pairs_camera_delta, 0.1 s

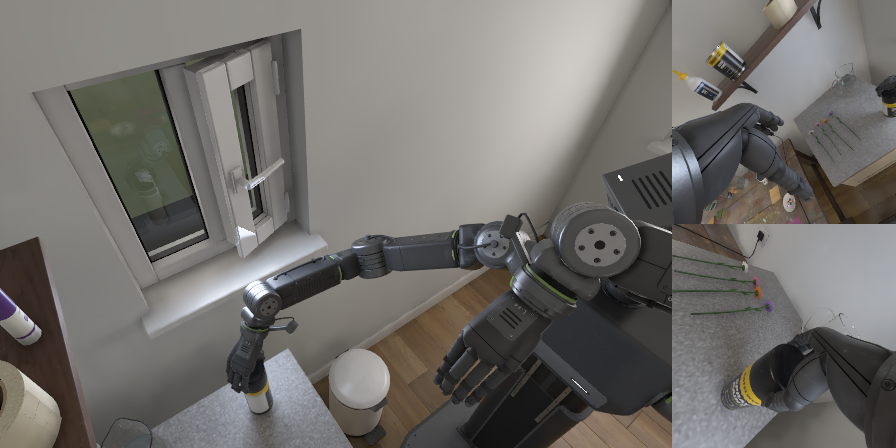R -196 357 968, -2 70 72, -43 64 -63, 59, tips 13 5 104, 18 76 105, 3 76 105, -11 69 102, -23 71 92. L 168 167 507, -1 70 72, 82 -40 40, 81, tips 13 10 103, 18 -89 104, 3 -90 105, -11 -90 102, -24 -88 86. Camera 1120, 2 -70 -72

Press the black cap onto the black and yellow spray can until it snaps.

R: position x=+2 y=-3 z=-3 rotation rx=+0.0 ry=-0.1 rz=+0.1 grip=-15 thumb thumb_x=+2 thumb_y=+33 thumb_z=-6 index index_x=-1 index_y=-19 index_z=-1 middle middle_x=+1 middle_y=-10 middle_z=-1 ring ring_x=+1 ring_y=-4 ring_z=-1 little little_x=+0 little_y=+0 little_z=+0 | L: position x=+2 y=-1 z=+0 rotation rx=+0.0 ry=-0.1 rz=+0.1
